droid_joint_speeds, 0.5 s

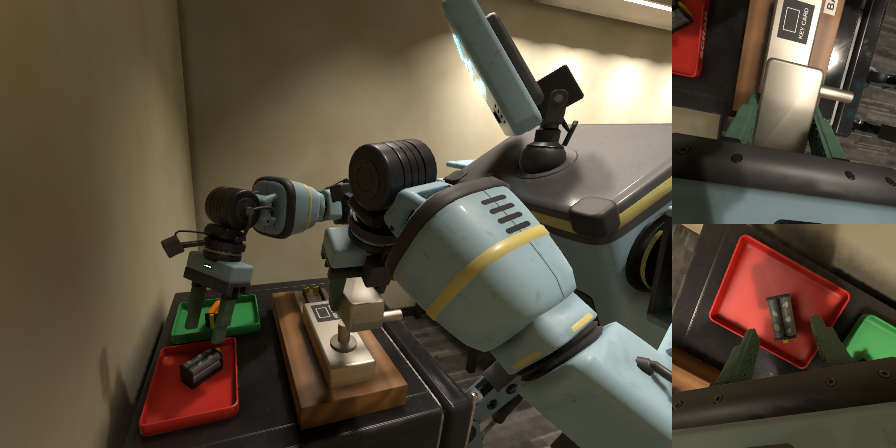R joints 119 4 -72 42 -104 78 -8, 732 -47 86, 25 23 -94, 68 -73 0, 58. L joints 111 27 -55 101 -89 99 -17, 511 67 180, 2 -38 -92, -100 -3 0, 49. Torso joints 310. Base. Camera 659 459 413, -27 -92 -28, -96 27 4

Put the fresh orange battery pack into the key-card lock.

[-0.02, 0.43, 0.12, 0.17, 0.23, 0.18, -0.82, 0.44, 0.00, 0.00, 0.00, 0.00, 0.00, 0.00, 0.00, 0.64, 0.000, 0.000, 0.000, 0.000]
